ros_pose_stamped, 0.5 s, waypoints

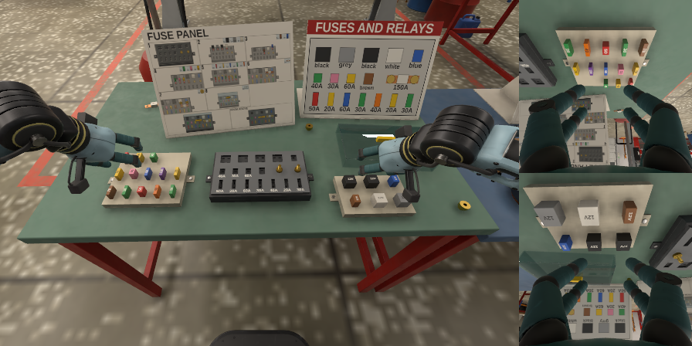R 487 -279 119, 50 1 -87, -1 100 0, 51, tips 19 -32 132, 19 35 132, -19 35 132, -19 -35 132. L 480 308 159, 50 0 -87, -1 100 0, 51, tips 19 32 131, 19 -35 132, -19 -35 132, -19 35 132. Base. Head 0 52. Camera 128 0 541, 62 0 -78, 0 -100 0
right_pose: {position: {x: 0.4875, y: -0.2794, z: 0.1194}, orientation: {x: -0.005, y: 0.966, z: 0.001, w: 0.259}}
right_gripper: {position: 0.0509}
right_thumb: {thumb_x: 0.0186, thumb_y: -0.0320, thumb_z: 0.1315}
right_index: {index_x: 0.0186, index_y: 0.0351, index_z: 0.1316}
right_middle: {middle_x: -0.0186, middle_y: 0.0351, middle_z: 0.1316}
right_ring: {ring_x: -0.0186, ring_y: -0.0351, ring_z: 0.1316}
left_pose: {position: {x: 0.4804, y: 0.3075, z: 0.1589}, orientation: {x: -0.004, y: 0.966, z: 0.001, w: 0.258}}
left_gripper: {position: 0.0511}
left_thumb: {thumb_x: 0.0186, thumb_y: 0.0322, thumb_z: 0.1314}
left_index: {index_x: 0.0186, index_y: -0.0351, index_z: 0.1315}
left_middle: {middle_x: -0.0186, middle_y: -0.0351, middle_z: 0.1315}
left_ring: {ring_x: -0.0186, ring_y: 0.0351, ring_z: 0.1315}
base: {forward: 0.0000, left: 0.0000, turn_left: 0.000}
head: {pan: -0.001, tilt: 0.899}

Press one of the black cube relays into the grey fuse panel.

right_pose: {position: {x: 0.4995, y: -0.2634, z: 0.1074}, orientation: {x: -0.001, y: 0.966, z: 0.001, w: 0.260}}
right_gripper: {position: 0.0343}
right_thumb: {thumb_x: 0.0186, thumb_y: -0.0270, thumb_z: 0.1315}
right_index: {index_x: 0.0186, index_y: 0.0287, index_z: 0.1310}
right_middle: {middle_x: -0.0186, middle_y: 0.0287, middle_z: 0.1310}
right_ring: {ring_x: -0.0186, ring_y: -0.0287, ring_z: 0.1310}
left_pose: {position: {x: 0.4796, y: 0.3073, z: 0.1585}, orientation: {x: -0.004, y: 0.966, z: 0.001, w: 0.258}}
left_gripper: {position: 0.0259}
left_thumb: {thumb_x: 0.0186, thumb_y: 0.0196, thumb_z: 0.1305}
left_index: {index_x: 0.0186, index_y: -0.0224, index_z: 0.1306}
left_middle: {middle_x: -0.0186, middle_y: -0.0224, middle_z: 0.1306}
left_ring: {ring_x: -0.0186, ring_y: 0.0224, ring_z: 0.1306}
base: {forward: 0.0002, left: 0.0002, turn_left: 0.000}
